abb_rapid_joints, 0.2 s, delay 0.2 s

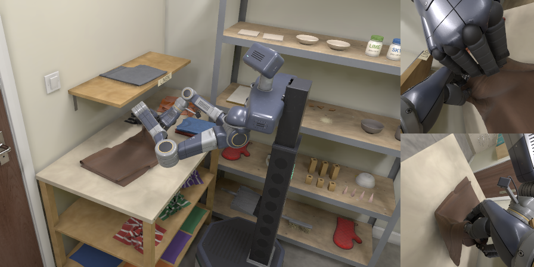R joints -78 78 74 94 -43 -84 -101, 496 80 942, 44 -14 -89, 15 98 -8, 0, tips 15 48 121, 17 59 126, 3 54 125, -13 51 122, -28 51 109. L joints 36 77 -75 72 108 -59 -80, 605 67 941, 44 -21 -87, 15 98 -16, 0, tips 17 -49 120, 17 -61 126, 4 -53 125, -12 -50 121, -28 -52 110. Torso joints 505. Base. Camera -230 1429 1837, 31 -80 -50, -91 -40 7
T_ROB_R: MoveAbsJ [-77.5,77.5,74.3,94.2,-43.2,-84.5,-101.1], vmax, fine, tool0;
T_ROB_R: g_MoveTo 0.0;
T_ROB_R: Set_thumb [14.9,48.3,120.8];
T_ROB_R: Set_index [17.4,58.6,126.0];
T_ROB_R: Set_middle [2.9,53.5,125.0];
T_ROB_R: Set_ring [-13.2,50.6,122.4];
T_ROB_R: Set_little [-27.8,51.4,109.3];
T_ROB_L: MoveAbsJ [35.5,77.3,-74.7,71.9,107.7,-59.1,-80.0], vmax, fine, tool0;
T_ROB_L: g_MoveTo 0.0;
T_ROB_L: Set_thumb [17.4,-49.1,120.1];
T_ROB_L: Set_index [17.0,-60.9,126.3];
T_ROB_L: Set_middle [4.2,-53.4,124.8];
T_ROB_L: Set_ring [-12.3,-50.2,121.4];
T_ROB_L: Set_little [-27.9,-52.3,109.7];
Set_torso [504.5];
Set_base [0.0,0.0,0.0];

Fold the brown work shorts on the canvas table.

T_ROB_R: MoveAbsJ [-77.7,77.4,74.4,94.3,-43.1,-84.4,-101.1], vmax, fine, tool0;
T_ROB_R: Set_thumb [20.1,74.3,105.6];
T_ROB_R: Set_index [20.1,36.0,116.5];
T_ROB_R: Set_middle [4.3,44.7,120.5];
T_ROB_R: Set_ring [-12.9,49.4,122.0];
T_ROB_R: Set_little [-27.7,51.3,109.3];
T_ROB_L: MoveAbsJ [35.3,77.3,-74.7,71.6,107.7,-59.2,-80.0], vmax, fine, tool0;
T_ROB_L: Set_thumb [20.1,-71.7,106.2];
T_ROB_L: Set_index [19.9,-36.1,115.4];
T_ROB_L: Set_middle [4.8,-45.0,119.7];
T_ROB_L: Set_ring [-12.2,-50.7,121.3];
T_ROB_L: Set_little [-27.8,-52.3,109.7];
Set_base [0.0,0.1,0.0];
